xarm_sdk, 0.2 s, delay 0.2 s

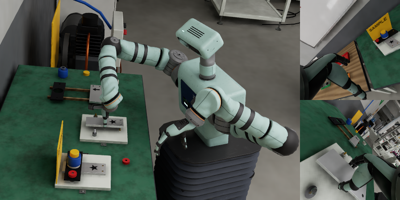R 451 -136 47, 0 0 -100, -35 -94 0, 53, tips 12 7 105, 18 72 105, 3 73 105. L 438 399 291, 0 0 -100, -100 0 0, 81, tips 13 10 103, 18 -89 104, 3 -90 105. Base. Camera 1063 1372 1121, -41 -76 -50, -91 40 13
right.set_servo_cartesian([451.5, -136.5, 47.0, -179.9, 0.2, -20.3])
right.set_gripper_position(558)
right.move_thumb(12.4, 7.3, 104.8)
right.move_index(17.9, 72.5, 105.5)
right.move_middle(3.2, 73.0, 105.5)
left.set_servo_cartesian([437.6, 399.4, 291.2, -179.9, -0.1, -89.9])
left.set_gripper_position(850)
left.move_thumb(12.7, 10.3, 103.3)
left.move_index(17.8, -89.1, 104.3)
left.move_middle(3.4, -89.5, 105.2)
base.move(0.0, 0.0, 0.0)

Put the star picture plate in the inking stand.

right.set_servo_cartesian([451.7, -134.9, 44.6, -180.0, 0.2, -20.8])
right.set_gripper_position(401)
right.move_thumb(14.2, 25.3, 102.8)
right.move_index(16.9, 62.3, 104.7)
right.move_middle(3.3, 65.6, 104.5)
left.set_servo_cartesian([437.2, 399.8, 291.3, -179.9, -0.1, -89.9])
